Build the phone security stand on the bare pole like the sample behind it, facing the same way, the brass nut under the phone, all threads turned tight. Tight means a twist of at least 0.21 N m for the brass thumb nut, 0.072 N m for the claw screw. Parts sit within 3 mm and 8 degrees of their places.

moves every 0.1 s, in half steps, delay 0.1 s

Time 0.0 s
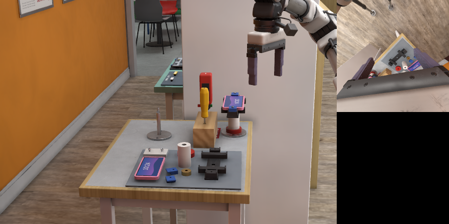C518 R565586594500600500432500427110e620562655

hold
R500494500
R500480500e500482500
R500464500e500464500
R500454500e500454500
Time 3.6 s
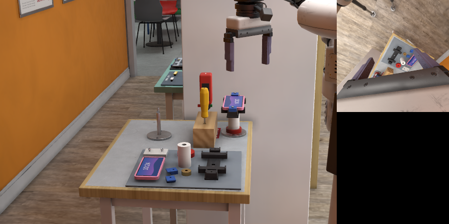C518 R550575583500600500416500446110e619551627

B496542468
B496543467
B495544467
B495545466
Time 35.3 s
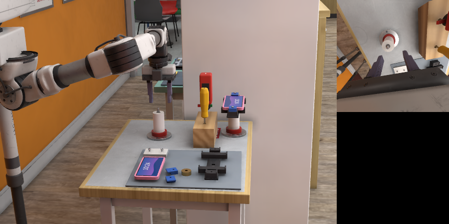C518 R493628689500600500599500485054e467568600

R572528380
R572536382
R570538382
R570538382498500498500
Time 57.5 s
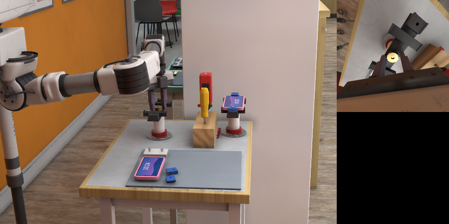C518 R487637699500600500567500574037e474585611

R500500500500386500500
R500500500500388500500
R500500500498388500500
R500500500498386500500e502516500
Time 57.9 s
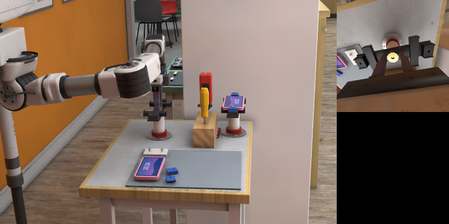C518 R488637699500600500493500600037e474587611

R500500500498390502500
R500500500500424502500
R500500500500466500500
hold
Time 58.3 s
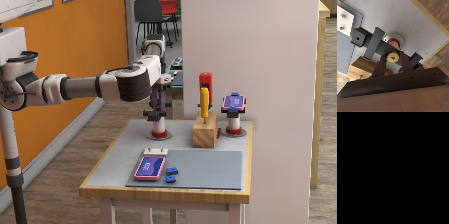C518 R487637699500600500436500577037e475589611

R500500498500500500482
hold
R500500500
hold
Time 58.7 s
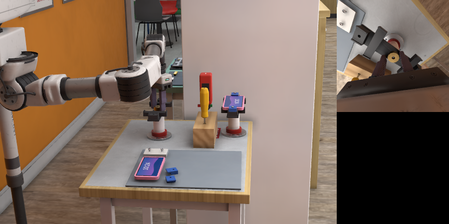C518 R488637699500600500434500575037e475589611

hold
hold
R500500498498502500500
R502500498498536500500
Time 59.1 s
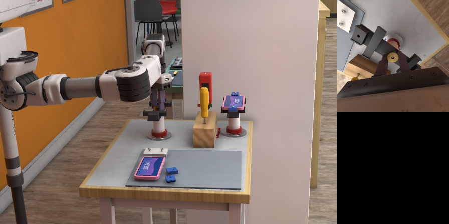C518 R487637699500600500434500575028e475589611

R502500498500580498500
R502500498500606498500
R502500498500612498500
R502500498500614498500e498490498
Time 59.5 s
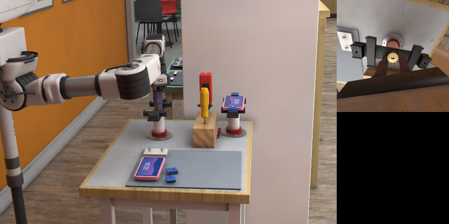C518 R487637699500600500493500600028e474587611

R502500498500616498500
R502500498500616498500
R502500498502614498500
R502500498502614498500
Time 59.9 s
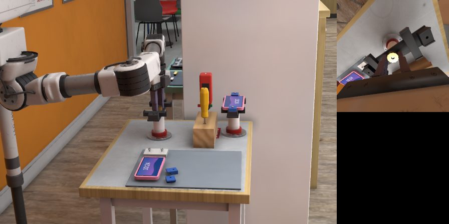C518 R487637699500600499567501574028e474585611

R502500498502614498500
R502500498500616498500
R502500498500616498500e498488500
R502500498500614498500
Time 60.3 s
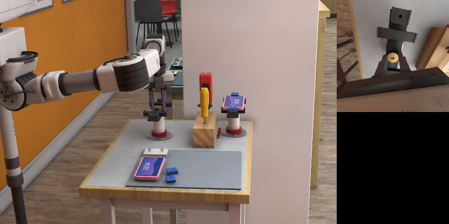C518 R487637699499600500600501503028e474582610

R502500498500614498500
R502500498500614498500
R502500498500614498500
R502500498500614498500
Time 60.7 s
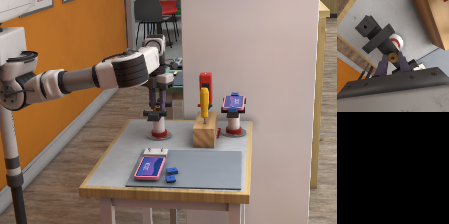C518 R487637699499600500572500430028e473578610

R502500498500616498500
R502500498500616498500
R502500498500614498500
R502500498500614498500e494478501
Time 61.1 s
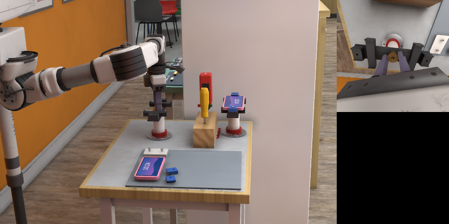C518 R487637699499600500509500400028e472574611

R502500498500614498500
R504498499500614498500
R504498499500614498500
R504498499500616498500
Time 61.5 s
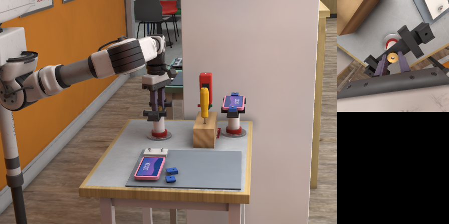C518 R487637699499600500435499424028e471570611

R504498499500612498500
R504498499500578498500e493482503
R504498499500536498500
hold
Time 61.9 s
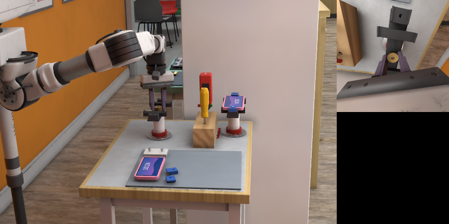C518 R487637699499600500402499479028e469565612

hold
R500500500500500500500
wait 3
R500500500500500500510
R500500500500500500509
hold
hold
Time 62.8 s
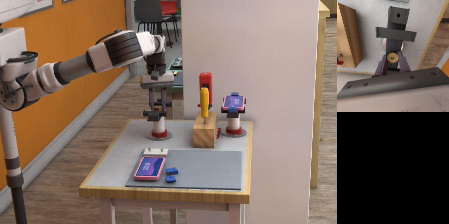C518 R487637699499600500402499480038e469565612

hold
R502500500500472498500
R502498498500428498500
R502498498498398498500
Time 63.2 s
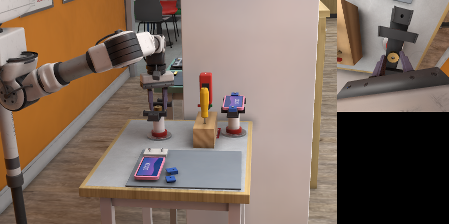C518 R487637699500600500409500458037e469566612

R500500500498388500500
R500502502498388500500
R500500500498388500500
R500500500500386500500
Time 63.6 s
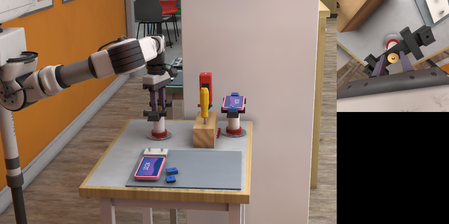C518 R487637699500600499466500406037e471571611

R500500500500386500500
R500502500498386500500
R500500500498388500500e507528497
R500500500498388500500
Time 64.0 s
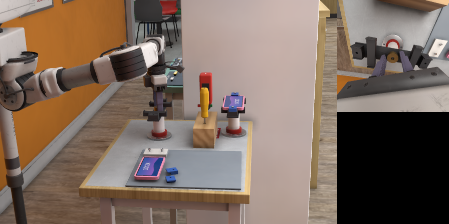C518 R488637699501600500544500410037e472576610

R500500498498386502500
R500500500498386500500
R500500500498386500500
R498502500498388500500
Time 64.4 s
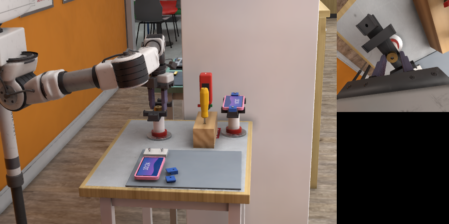C518 R488637699501600499595499470037e473580610

R500500500500388502500
R500500500500386502500
R500500500498386500500
R500502500498386500500
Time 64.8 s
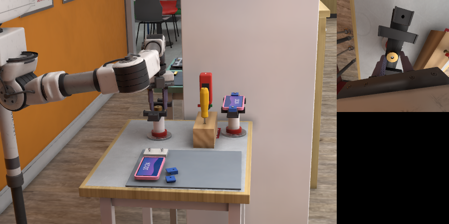C518 R488637699500600500592500539037e474583610

R500500500498388500500e503520503
R500500500500388502500
R500500500500386502500
R500500500498386500500
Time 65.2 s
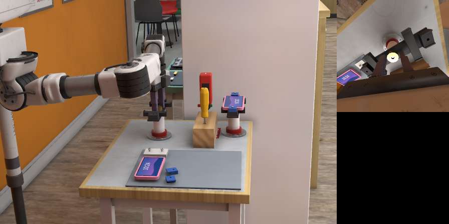C518 R488637699500600500526500597037e474587610

R500500500498386500500
R500500500498386500500
R500500500500388500500
R500500500500416500500
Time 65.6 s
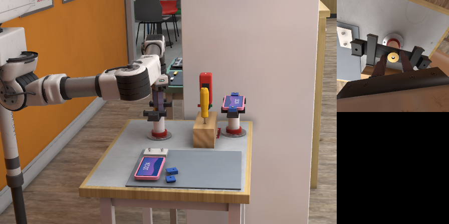C518 R488637699501600500448500586037e475589611

R500500500500458500500
hold
R500500500500500500482
hold
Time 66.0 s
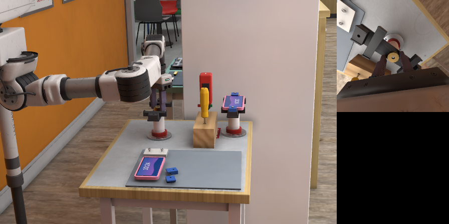C518 R488637699501600500434500575037e475589611

hold
hold
hold
R500500498498500500500
hold
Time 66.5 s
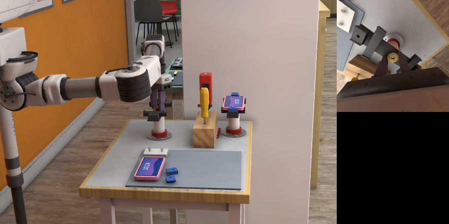C518 R487637699500600500434500575028e475589611

R500500498500528500500
R500500498500572500500
R500500498500602500500e500494502
R500500498500612500500
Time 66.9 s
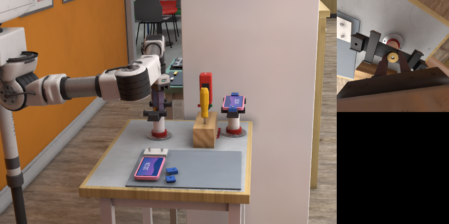C518 R487637699500600500469500595028e474588611

R500500498500614500500
R500500498502616500500
R500500498502616498500
R500500498502614498500
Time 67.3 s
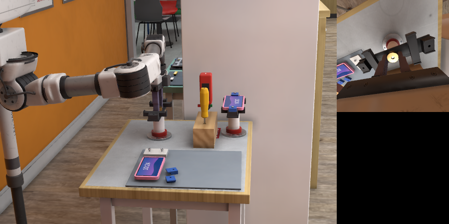C518 R487637699500600499548500588028e474586611

R500500498502614498500e498492498
R502500500502614498500
R502500500502614498500
R502500500502614498500
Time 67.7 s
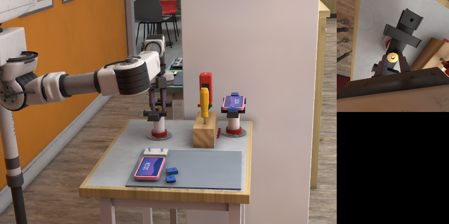C518 R487637699500600499593500537028e474584610

R502500500502616498500
R502500500500616498500
R502500500500614498500
R502500500500614498500
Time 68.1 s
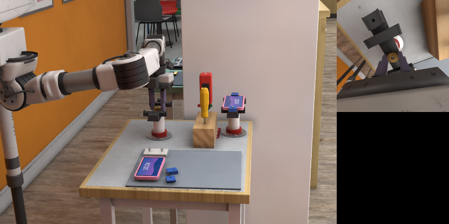C518 R487637699500600500586500449028e473580610

R502500500500614498500
R504500501500614498500
R504500499500614498500
R504500499501614496500e495482497
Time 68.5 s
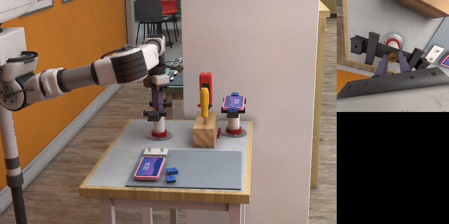C518 R487637699499600499532500405028e472576611

R504500499501614496500
R504498499500612498500
R504498499502612498500
R504498499502614498500
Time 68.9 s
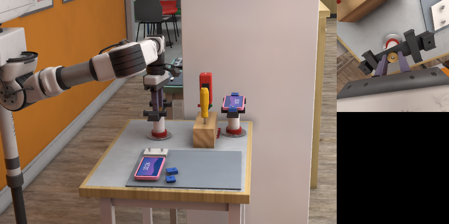C518 R487637699500600499454499411028e471572611

R504498499502614498500
R504498499500614498500
R504498499500586498500
R504498499500542498500
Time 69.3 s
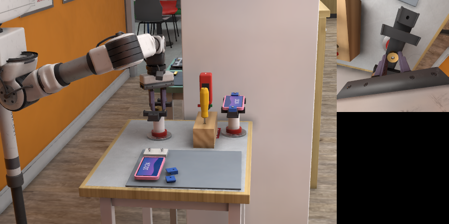C518 R487638699499600500403499475028e469565612

R504498499500512498500
hold
hold
R500500500500500500500
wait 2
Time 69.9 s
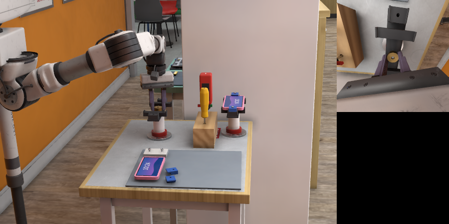C518 R487638699499600500402499481028e469565612

hold
hold
R500500500500500500510
R500500500500500500509
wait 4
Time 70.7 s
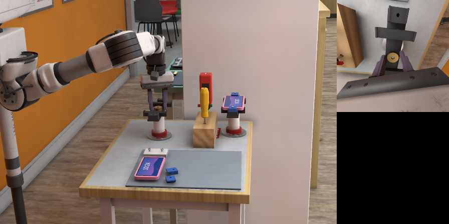C518 R487638699499600500402499481037e469565612

R500500500500478498500
R502498498500438498500
R502498498498404500500
R502500498498392500500
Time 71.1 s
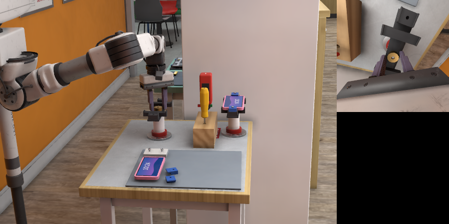C518 R487637699500600500416500446037e470567611

R500502500498390500500
R500500500498390500500
R500500500498388500500
R500500500500388500500
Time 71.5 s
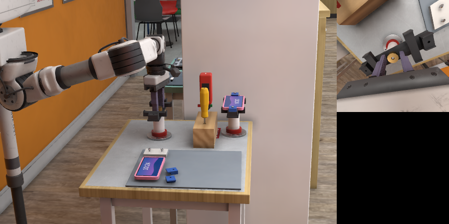C518 R488637699501600499479500402037e471572611

R500500500500390500500
R500500500498390500500e507528497
R500500500498390500500
R498502500498390502500
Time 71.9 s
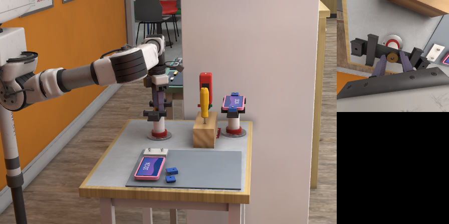C518 R488637699501600500554500416037e473577610

R500502500498390500500
R500500500498390500500
R500500500498390500500
R500500500500390502500
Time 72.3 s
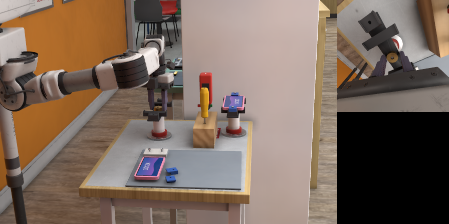C518 R487637699501600499598499479037e473581610

R500500500500390502500
R500500500498390500500
R500500500498388500500
R500500500500388500500
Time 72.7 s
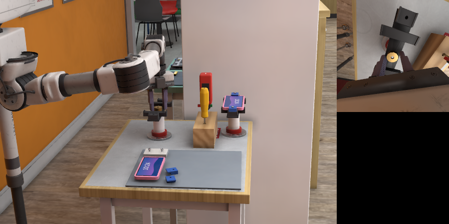C518 R487637699501600499584500554037e474584610

R500500500500390502500
R500500500498390500500e503520503
R500500500498390500500
R500502500498390500500
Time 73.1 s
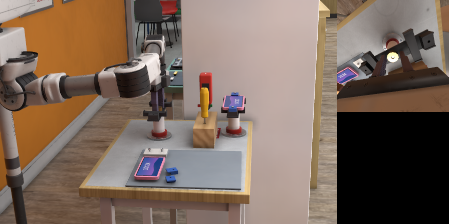C518 R488637699501600500531500595037e474586610

R500502500500410500500
R500500500500450500500
hold
hold
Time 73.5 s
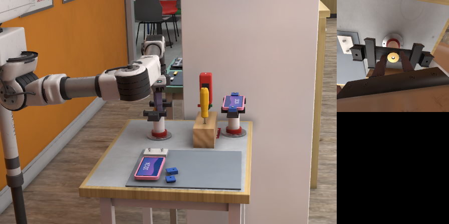C518 R488637699501600500480500598037e474588610

R500500500500500500482
hold
hold
hold
hold
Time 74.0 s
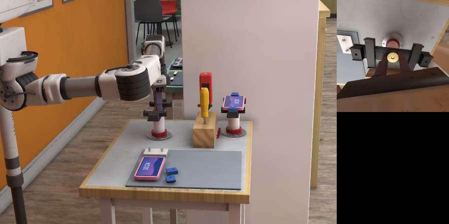C518 R487637699501600500479500598028e474588611

hold
R500500498500520500500
R500500498500562500500
R500500498500596500500
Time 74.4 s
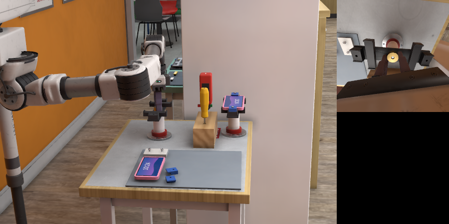C518 R487637699501600500489500599028e474588610

R500500498500610500500
R500500498502612500500
R500500500502610500500
R500500500502610500500e498494498
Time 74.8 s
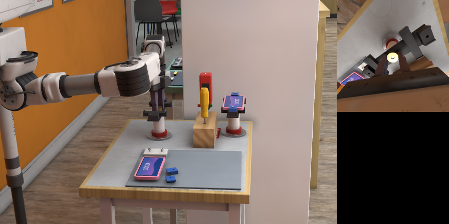C518 R487637699500600499568500573028e474585610

R500500500502610498500
R502500500502612498500
R502500500502612498500
R502500500502610498500
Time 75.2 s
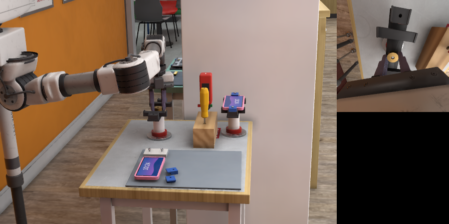C518 R487638699500600499600500503028e474582610

R502500500502610498500
R502500500500610498500
R504498501500610498500
R504498501500612498500
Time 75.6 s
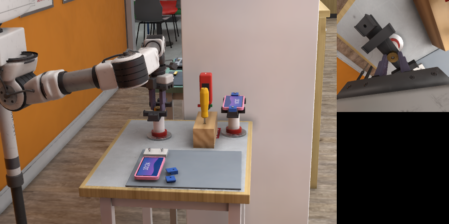C518 R487638699499600500573500432028e473579610

R504498501500612498500e496484499
R504498501500610498500
R504498501501610496500
R504498499501612496500
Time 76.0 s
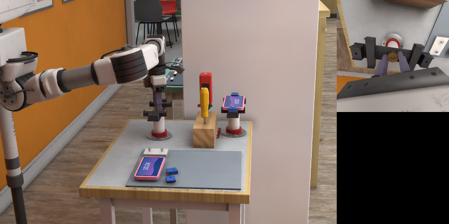C518 R487638699499600499503500400028e472575611

R504498499500612498500
R504498499502610498500
R504498499502610498500
R504498499500610498500
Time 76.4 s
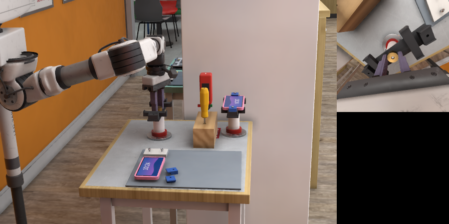C518 R487638699500600500439500421028e471571611

R504498499500610498500e493474505
R504498499500592498500
R504498499500550498500
R504498499500516498500
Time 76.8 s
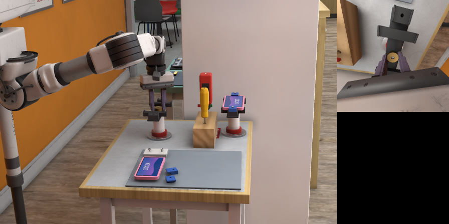C518 R487638699499600500403499478028e470566612

hold
hold
R500500500500500500500
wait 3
R500500500500498500510
R500500500500498500509
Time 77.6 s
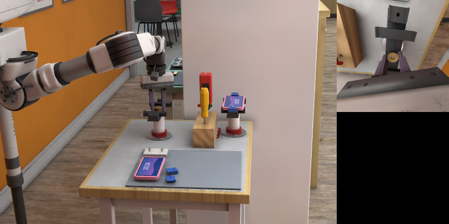C518 R487638699499600499402499480028e469565612

hold
R500500500500500500500
R500500500500488498500
R502498498500448498500
